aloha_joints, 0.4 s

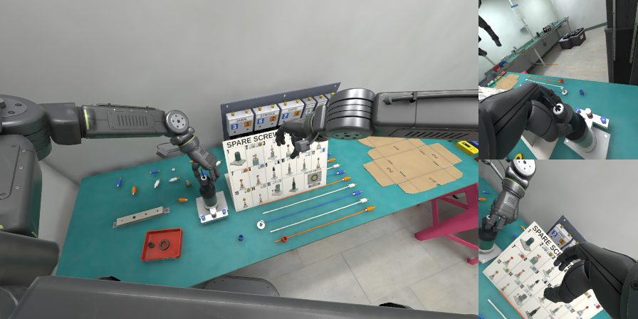R joints 115 49 -115 128 67 -52 59, 462 -100 331, 0 0 -100, 86 50 0, 40, tips 12 13 105, 20 66 105, 5 65 105, -8 34 56, -18 33 50. L joints 94 43 -121 94 136 -57 -73, 430 141 192, -23 6 -97, 24 97 0, 28, tips 15 -19 104, 21 -62 106, 2 -57 105, -8 -36 47, -18 -35 43. Torso joints 785. Base. Head 4 52. Camera 132 6 698, 61 5 -79, 8 -100 0
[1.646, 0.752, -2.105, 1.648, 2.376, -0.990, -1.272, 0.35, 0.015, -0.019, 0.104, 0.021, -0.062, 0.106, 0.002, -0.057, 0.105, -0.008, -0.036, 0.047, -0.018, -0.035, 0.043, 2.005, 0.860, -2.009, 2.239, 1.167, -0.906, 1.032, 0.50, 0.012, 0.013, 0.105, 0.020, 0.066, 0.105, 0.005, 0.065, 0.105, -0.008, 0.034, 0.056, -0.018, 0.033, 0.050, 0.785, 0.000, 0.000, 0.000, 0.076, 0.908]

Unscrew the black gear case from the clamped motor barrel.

[1.815, 0.955, -2.353, 2.023, 1.782, -0.333, -0.085, 0.17, 0.022, -0.035, 0.100, 0.018, -0.051, 0.103, 0.004, -0.050, 0.102, -0.008, -0.035, 0.048, -0.018, -0.034, 0.044, 1.996, 0.857, -2.012, 2.237, 1.155, -0.903, 1.037, 0.49, 0.012, 0.013, 0.105, 0.020, 0.066, 0.105, 0.005, 0.066, 0.105, -0.008, 0.034, 0.055, -0.018, 0.033, 0.050, 0.788, 0.000, 0.000, 0.000, 0.077, 0.907]
